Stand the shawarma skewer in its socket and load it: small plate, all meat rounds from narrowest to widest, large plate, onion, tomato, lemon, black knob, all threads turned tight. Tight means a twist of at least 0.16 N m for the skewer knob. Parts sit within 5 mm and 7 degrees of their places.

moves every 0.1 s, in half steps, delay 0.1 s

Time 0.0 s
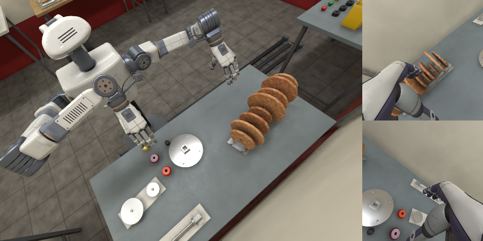C561 R445642314500600500560500420096t515488623i521606624m504606625r487607622l472604602e367604281 L525647382500600500440500580096t515512623i521394624m504394625r487393622l472396602e496650465

hold
R500506500 L500506500
R500520500e500518500 L500520500e500520500
R500536500e500536500 L500536500e500536500
R500550500e500548500 L500548500e500548500
R502552500e500550498 L502552500e500552500
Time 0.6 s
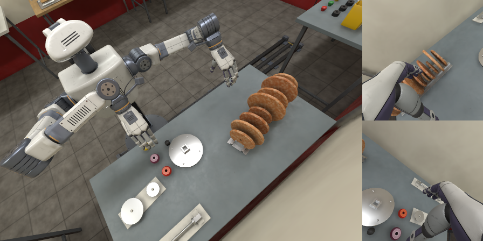C561 R445647314500600500560500420096t515488623i521606624m504606625r487607622l472604602e367608280 L525653382500600500440500580096t515512623i521394624m504394625r487393622l472396602e496654465

R500550500e500548498 L500550500e500550500
R500538500e500542500 L500540500e500538500
R500522500e500528502 L500522500e502522500
hold
hold
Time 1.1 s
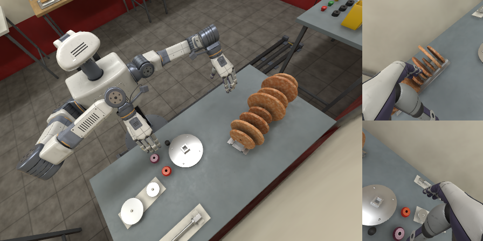C561 R446657314500600500560500420096t515488623i521606624m504606625r487607622l472604602e367619280 L525662382500600500440500580096t515512623i521394624m504394625r487393622l472396602e496665465

hold
hold
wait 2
Li499500500m500508500r500503501
Li497500500m500530494r500525500l501510505
Li495500500m501553474r501555484l504540505
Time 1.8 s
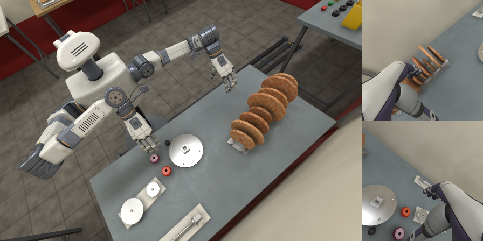C561 R445656314500600500560500420096t515488623i521606624m504606625r487607622l472604602e367619281 L525662383500600500440500580096t515512623i521394624m504396625r487394622l472396602e496665465

Li495500500m502551453r502559458l507562483
Lm502530457r502538446l506552457
Lr501512462l503524456
Ll500502474
Lm500500498l500499493
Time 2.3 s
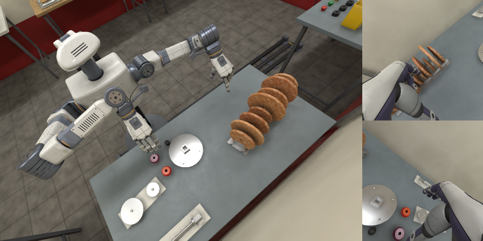C561 R445656314500600500560500420096t515488623i521606624m504606625r487607622l472604602e367619281 L525662383500600500440500580072t515512623i515395624m506456576r489460570l479463570e496665465

Lr501500499l501500498
Ll501500498
Ri501500500r500492501l500499501
Ri502500500m501500500r500462496l502480507
Rm502500500r502437471l505448498 Ll500500499
Rm502500500r502447450l507438471
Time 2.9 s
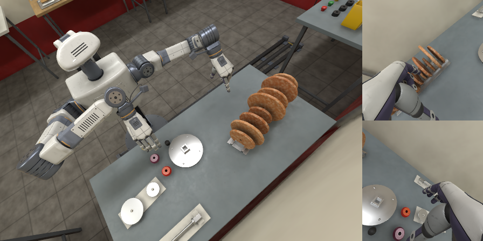C561 R445657314500600500560500420096t515488623i522605624m504606625r487581621l473592608e367619281 L525662383500600500440500580072t515512623i515395624m506456574r490460566l479461560e496665465

Ri501500500r502474452l505459452
Rr501496473l502486462
Rl500500483
hold
Rr500500498l500501497
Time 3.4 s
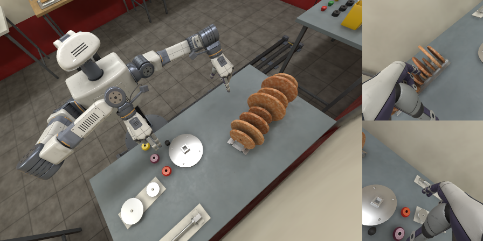C561 R445657314500600500560500420096t515488623i524605624m506606625r490540567l478538561e367619281 L525662383500600500440500580072t515512623i515395624m506456574r490460566l479461560e496665465

Rr500500499l501501499
Rl501500499
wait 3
R500512482494500499500t500505501i500493501m500494500 L495512485487500501500t500495502i500510502
R500526461491500496500t500512501i500485501m500488500 L491528465475498503500t500488502i500517502
R501540437489500496500t500512501i500486501m500488500 L484548438469498504500t500489501i500516501
R500546420489500496500t500513500i500489500m500488500 L477560412469498504500t500488500i500511500
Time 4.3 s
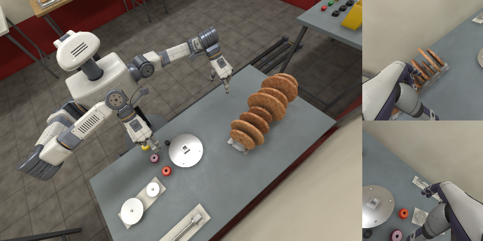C561 R445659311501600497560497420091t515493624i524597626m506600625r490540566l479539560e366620279 L524665379499600491440506580062t515507624i515404626m506456574r490460566l479461560e495671464

R498554410491500496500t500512500i500489500m500488500 L471566394471500504500t500491500i500511500
R496552409493500496500t500513500i500489500m500488500 L471560392473500505500t500489500i500512500
R495542423495500497500t500513500i500489500m500488500 L476546409479500504500t500489500i500511500e509482494
R498530440t500511500i500488500m500488500 L482532429485500503500t500490500i500505500e514446503
R498522453496498499500t500510500i500493500m500488500 L485526442489500502500t500490500i500504500e516426503
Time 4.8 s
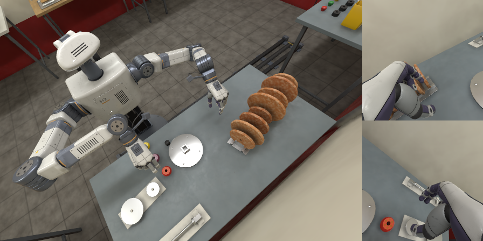C561 R445671289504599489560489420052t515513624i524579626m506581625r490540566l479539560e356629272 L518679354495595468439522576034t515490625i515424626m506456574r490460566l479461560e495677462

R498522453t500508500i500494500m500495500 L489526445489500502500t500500499i500504500e517468485
R497530438t500502500i500496500m500495500 L486530428489500504500t500500499i500502500
R496540420498500500500t500503500 L481538402487500505500t500497499i500504499
R496544403t500503499i500497499m500497499 L474540380489502506500t500499501i500499500
R492546398t500501500i500500499m500499500 L471538375491502506500t500496501i500499500
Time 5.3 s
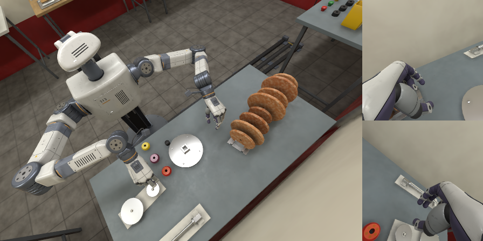C561 R444678274504599487560487421031t515523624i524568626m506569625r490540566l479539560e349636269 L513687335492591459438528574026t515483624i515429625m506456574r490460566l479461560e500680451

R490544400t500501500i500501500 L469532375491502506500t500493500i500506499m500500499r500500499l500500499
R490544400 L471532375493502507500t500498500i499500500
R490542400502498500500 L471530373497502505500t500499500i500499500m500500501l501500500
R491542398 L471526372499500506500m500500501l500500501
R489540398504500501500 L471522373501500506500r500500501
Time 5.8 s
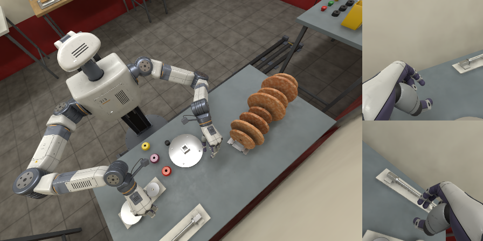C561 R442690247504599488561488422028t515525624i524569625m506568625r490540566l479539560e341644266 L505695302485587454438529573020t515478625i515429625m506456574r490460566l479461559e499699417

R487540397504500501500 L471520373500502508500
R487538397504500501500 L473518372504502509500
R487540395506498501500 L474516370506502509500
R489538398506498501500 L472514370510500510500
R489538398506500501500 L474516370512500511500
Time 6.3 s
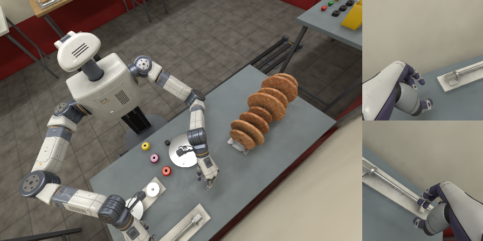C561 R438701221502600492562493422028t515525624i524569625m506568625r490540566l479539560e341651266 L497700269478587457438522575021t515479625i515428625m506456574r491460566l478461560e491699384

R488534408506500501500 L475518383512500509500
R490530418508500502500 L478524397514500509500
R492528431505498503500 L483528415514500509500
R493528443504498503500 L485536436514500509500
R492526458 L490540461513500507500e456442448
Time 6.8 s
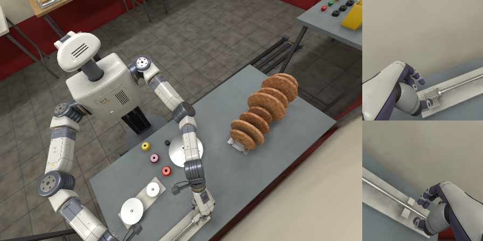C561 R435709198500600499562499422028t515525624i524569625m506568625r490540566l479539560e354658267 L489705240470590469438507578021t515479625i515428625m506456574r491460566l478461560e475683355

R495514476 L497526483
L505508497
R502500500
hold
hold
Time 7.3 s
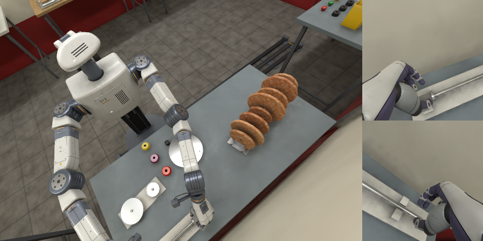C561 R434713192500600499563500422028t515525624i524569625m506568625r490540566l479539560e360660269 L487711235467591474438500578021t515479625i515428625m506456574r490460566l478461560e469676348

hold
R498516502 L498516502
R498532502 L497534504e507510507
R498542502 L498542502
R502536500 L500536500500498500500
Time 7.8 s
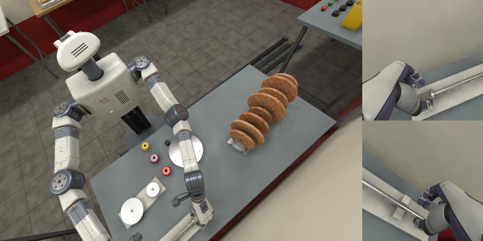C561 R433716193500600499563500422028t515525624i524569625m506568625r490540566l479539560e360662269 L487714236467591474438500578021t515479625i515428625m506456574r490460566l478461560e470677348

R500532500 L498534502
R500526500 L500530502
R500518500 L500518500
hold
hold
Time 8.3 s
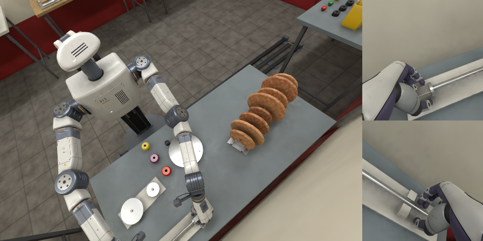C561 R434724193500600499563500422028t515525624i524569625m506568625r490540566l479539560e361665270 L487722236468591473437500578021t515479625i515428625m506456574r491460566l478461560e469680349

hold
Rt500505500i500494500m500494500 Lt500494500i500504500
Ri500495499m500497499
Rt501514497i499493499m500493498r500500498l500501498 Lt500494500i500504500
Rt502522493i499490497m500490496r500500497l500500497 Lt500495500i500504500
Rt502523492i499489497m500489496r500500497l501500497 Lt499495500i499504500
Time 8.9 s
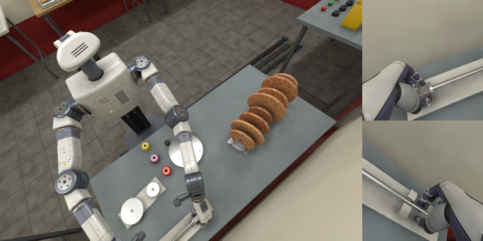C561 R433724193500600499563500422017t515531624i523563625m506564624r490540566l479539559e361666270 L487722236468591473437500578014t515473625i516432625m506457574r491460566l478461560e469680349

Ri499491497m500492497r500500497l501500497 Lt499495500i499504500
Ri499493498m500493498r500500497 Lt499495500i500505500
Ri499493498r500500497l500500498 Lt500494500i501505500
R500492500t501510496i499492498m499495499r500500497l500500498 L500494500t500493498i501506498r500500499l500500499
R500470500498500502500t499489505i501505502m500505503r500500505l500500504 L500478500500500502500t501484494i502515495m500500497r500500497l501500498
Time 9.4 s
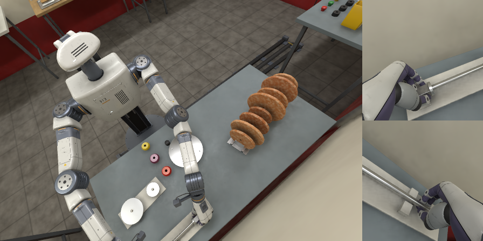C561 R433724193500600499563500422000t517547619i523556623m506554622r490540561l479539555e361666270 L487722236468591473437500578007t515468625i515436626m506457574r490460566l478461560e469680349

R502440502491500502500t500498501i500501500m500501501r500500504l500500504 L502460502t502477490i503522491l501500497
R501410506481500502500t501508497i499496498m500497498r500501501l500501501 L501448504495500503500t503476490i504523491m500500497r500500497
R501394513473498505500t502515493i498493497m500493496r500500497l501500497 L500448508495500505500t503476490i504525490m500500497r500500497l501500497
R503390525466496505500r500500497l501501497 L498456518494500507500m500500497
R506396540466496507500t501511495i499494498m500495498r500500497l501501498 L496464528494502507500m500500497r499500497l501500498
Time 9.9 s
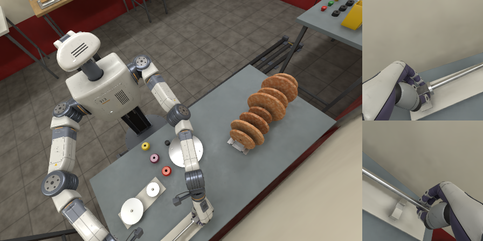C561 R434708193497599488563492423000t517546620i523556624m506553622r490540562l479540556e353656267 L487713236465589472437500578004t515466624i515437625m506456571r491460562l479461557e472678350

R509402557466494507500t501511495i499492498m499494498r500500497l500500498 L495476542494502509500m500500497r499500497l500500498
R511406568466492507500l500500498 L494480550494500509500
R513416576465490509500t499491504i501504502m500504503r500500506l500499505 L493486556494500507500m500500497r500499497l500499498
R514424581467490510500t499499501i500500499m500501501r499500505l500499505 L492490560494500507500
R519430588467488510500t500507497i499496498m500498499r499501501l500500501 L491494563494502507500m500500497l500499498
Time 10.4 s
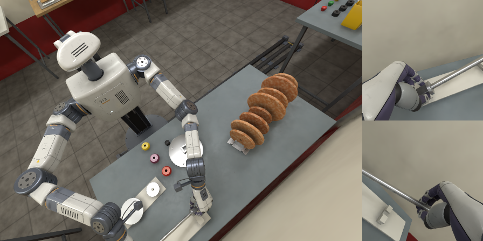C561 R436683206493590457569473432000t516546621i523556624m506552623r491540560l479540554e342642267 L486707247460585467437500578004t515466624i515437625m507456567r490460559l479461553e481687362

R520434592467488510500t501508497i499496498m500497498r500500497 L491494565494502507500e533532566
R521438596469486510500t500506498i500498500r500500497 L490496567494502507500m500499498r500499499l500499499
R521444596471486510500i500497499r500500497l501501498 L490498567494502507500
R525448597473486511500i500497499l501501498 L490500567494502507500
R527452597473486513500t500504499m500498500r500501497l500501498 L490500567494500507500r499499499l500499500
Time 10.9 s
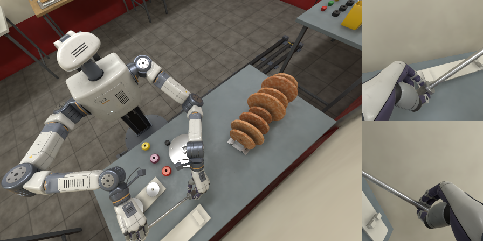C561 R441666229492573433578463450000t516545622i523557624m506553623r490540560l479540555e342633269 L483706263454581463438500578005t515466624i515437625m507455563r490459557l478459551e489697379

R526454599475484513500t500503499i500499500m500499500l500500498 L492498568494500507500
R528456602475482513500t500502499r500501498l500501498 L490498569497502505500
R528460600477484514500t500501500 L490498567497502505500
R530464600479484514500t499500500i500499500m500500501r500501499l500501499 L491500565497502505500
R532466603479482514500i500500501r500502499 L492498566494500507500
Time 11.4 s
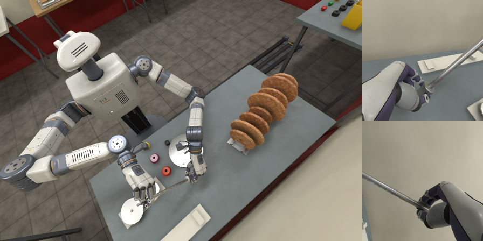C561 R448653253496555417588463471000t516544622i523556624m506553623r490541557l478541552e351623273 L481706281450577460438500578005t515466624i515437625m507455563r490458556l478458551e492703396

R532468603479482514500t500499500i500501500m500501500r500501500l500500501 L490498567494500507500
R532472603481482514500t500499501m500501500r500500502l501499502 L490498567495502505500
R534476603480482516500t500499501r500499503 L491500565497502505500
R536478601480482516500i500500501r500499503l501499503 L491500563496502507500t504477491r500499500
R536480601482480517500t500499500i500500501r500499503 L491500565496500507500
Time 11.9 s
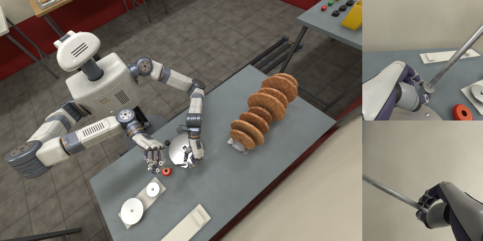C561 R458645279504539408595471492000t515541624i523557624m506554624r490542558l479541553e364613283 L479706298446572457438500579005t515466624i515437625m507455563r490458556l478458551e494706414

R538482604484480519500r500499503l500499502e553476548 L491498565495500505500
R538486602484480519500l500499502 L491498563495502505500
R542490601483480521500r500500502 L491500562494502507500
R542492594486480520500l500500502e548486553 L495500556e500476571
R535496579488482518500m500501501r500500502e544504536 L495498544497500505500e500476557
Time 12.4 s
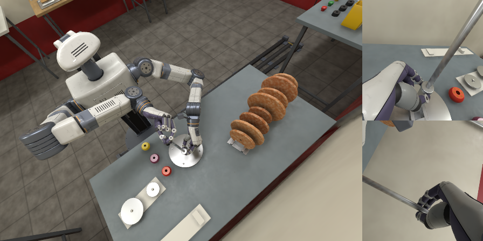C561 R468641305515525404599488512001t515539624i523558625m506554624r490541562l479539556e378606296 L476706314441567454439500579005t515466624i515437625m507455563r490457556l478458551e493704434

R524498552491488512500e534518515 L496498530
R512500523t500498500m500502500e520516504 L497498514t505477491
R503500507500498502500t500501500m501500500
Rt500499500m500501500
Rt500501500m500499500
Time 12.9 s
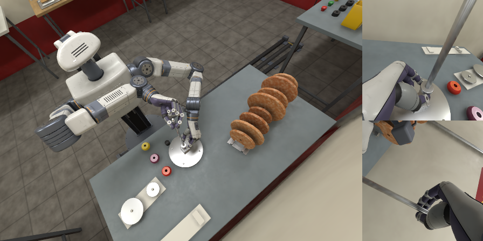C561 R474640317521521405598499522003t515539624i523558625m506555625r490541564l478540558e385608301 L475706321440564453439500579005t515466624i515437625m507455563r490457556l478458551e493700443

hold
R500502502 L500502500
R499504506 L500506502
R498506510 L497508504
R498506512 L499508504
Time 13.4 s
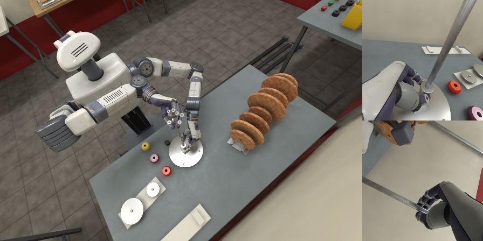C561 R474640318521521405598499522002t515539624i523558625m506555625r490541564l478540558e385608301 L475707321439565453439500579005t515466624i515437625m507455563r490457556l478458551e493701443

R498510508 L499508504
R499510504 L500508502
R500512502 L500508500500500500500
R498512502 L500510500
R498512502 L500510500t506477491
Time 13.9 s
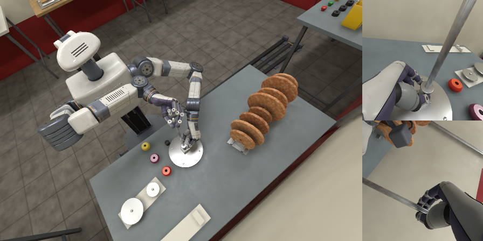C561 R474643319521521405598499522002t515539624i523558625m506555625r490541564l478540558e387608302 L475710322440565453439500579005t515466624i516437625m507455563r490457556l478458551e492701444

R500510500 L500508500
R500510500 L500508500
R500512500 L500508500
R500512502 L500508502
R500512502 L500508502
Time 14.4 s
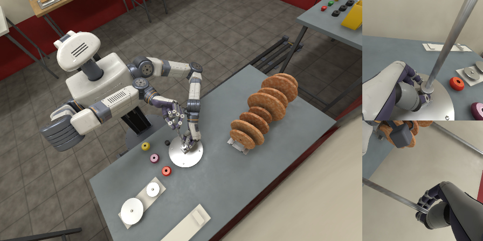C561 R474646319521521405598499522002t515539624i523558625m506555625r490541564l478540558e387609302 L475713321439564453439500579005t515466624i516437625m507455563r490457556l478458551e491702445

R500512502 L500508500
R500508500 L500506500
hold
hold
Rl500500501 Lt505480493i503521492
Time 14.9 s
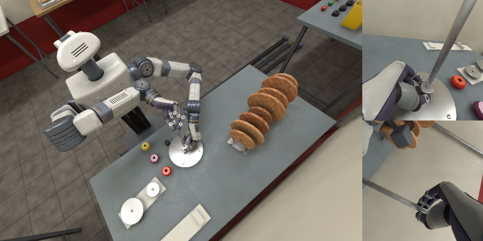C561 R474648319521521405598499522002t515539624i523558625m506555625r491541564l478540558e388610302 L475715322439564453439500579005t515466624i516437625m507455563r490457556l478458551e491703445

Rl500500501 Lt502491497i501509497
Rt500499500i500501500m500501500l500500499 Lt500501500i500499500
Rt500497500i500503500m500503500l500500499 Lt500503500i500497500
Rt500495500i500505500m500505500 L498500500t500504500i500496500
Rt500486500i500513500m500515500r500500501l500500501 Lt501516500i501487500m500502503r500501502l501502502
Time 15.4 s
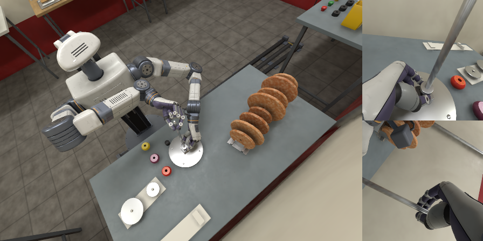C561 R474648319521521405598499522004t515538624i523559625m506556625r490541564l478540558e388610302 L475715322440564453439500579008t515468624i515434626m507455563r490457556l478458551e491703445

Rt500487500i500511500 Lt501517499i501486499m500501506r500502506l500501502
R498500500t500490500m500510500 Lt502514499i501488499m500500507r500501505l501502505
Rt500495500r500500501l501500501 Lt500504500i500499500m500500506r500501503l500500504
Lt499498500i499504500m500500505r500500502l500501502
Lm500500504r500500502l500500502
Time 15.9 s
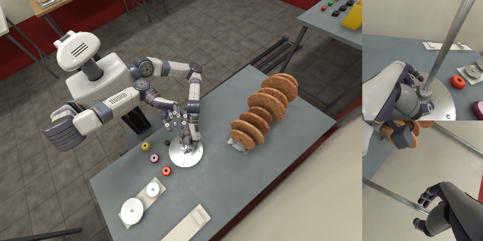C561 R474648319521521405598499522033t515523624i523571625m506571625r491541565l478540559e388610302 L475715321440564453439500579034t516486624i516419625m507456570r490459562l478460556e491703445

Lr500500502
R500500502 L502500500r500500502
R498496512 L507490506r500500502l501500502
R495492524 L516480511
R493486535 L523470519
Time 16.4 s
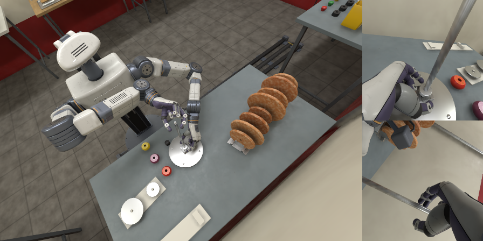C561 R474648320521521405598499522034t515522624i523571625m506571625r491541566l479540559e388610302 L475714322440565453439500579028t515483624i515423625m507456574r490459564l478460558e491702445

R490484541 L524468521r500501501
R489484543e512492523 L526464522
R490484541e512494521 L527464520
R494488529 L520474514l500501500
hold
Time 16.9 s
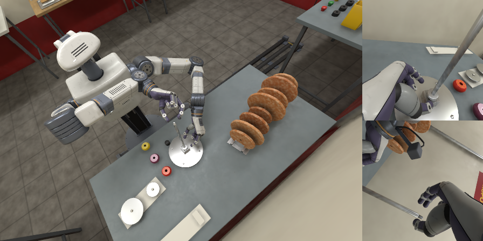C561 R471644330522521405598499522034t515522624i523571625m506571625r491541566l479540559e391608307 L482706327440565453439500579028t515483624i515423625m507456574r490460566l479460559e494694450

hold
R500500498
hold
hold
Rt500498501i500503501m500499500
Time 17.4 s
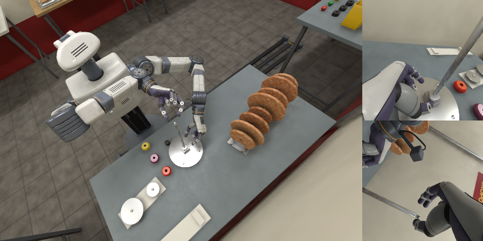C561 R471643332521521405598499522034t515522624i523571625m506571625r491541566l479540559e392607309 L483704328440565453439500579028t515483624i515423625m507456574r490460566l479461559e494693451

Rt500490502i498513502m499487492
Rt500478501i496524501m499476475
Rt500471499i493528498m500478461
Rt500475497i494521496m501486464
Rm501495478
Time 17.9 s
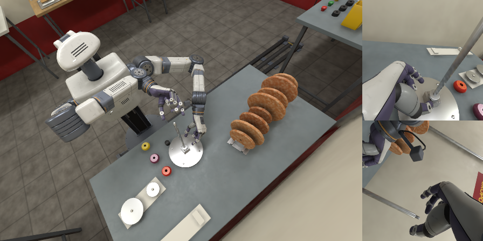C561 R471643332521521405598499522054t515502626i519595627m505548599r491541566l479540559e392607309 L483704328440565453439500579028t515483624i515423625m507456574r490460566l479461559e494693451

Rm500499489
Rm500500495
Rm500500497
Rt500505501i499496501 L500498500
R481488504504500499500t500508502i499492502m500500499 L502486509498502498500
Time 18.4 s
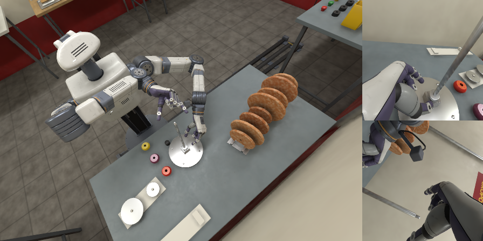C561 R471643332521521405598499522072t515487623i516606624m506543575r491541566l479540559e392607309 L483704328440565453439500579028t515483624i515423625m507456574r490460566l479461559e494693451

R453474509512500500500t500505501i499494501e464464497 L506468520499502494500
R422466504527504499500t500506502i500493502m500500499e426434493 L510444533499504487500
R396468491543508499500t500501500i500499500e394426480 L512424541498506481500
R394488470554512497500t500501500e391464445 L513412546501508478500
R407510448558514496500 L515408546503508474500
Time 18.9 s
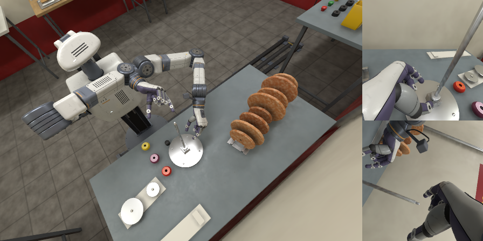C561 R457639333520537409598495519059t515496625i515597626m506543574r491541566l479540559e378597306 L485694334444569454441506581028t515483624i515423625m507456574r490460566l479461559e496683457

R429534430560516496500 L515406544506506473500t500500501
R441548418560518496500m500500501 L518404542506504473500
R453560413560520496500e422596394 L516404542508504473500
R461568410558520494500e418612403 L516404540510504471500
R472578406557520493500e410614420 L517404538512504470500
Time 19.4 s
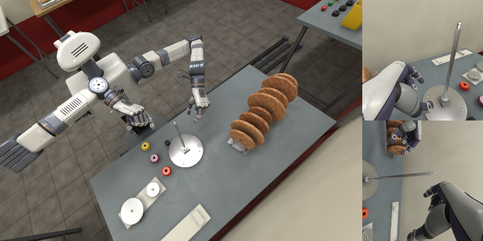C561 R437648316512578438599484499060t515495625i515598625m506543574r491541566l479540559e355609282 L490670346460582459448516584028t515483625i515423625m507456574r490460566l479461559e497663464

R477584403557520491500e402614439 L517402536514502470500
R481588404555518491500e401610457 L517400536516502471500
R483594405555518491500 L517400534519502469500
R489598406555520491500 L516404530521502468500
R493602407555520491500 L515410526523500466500
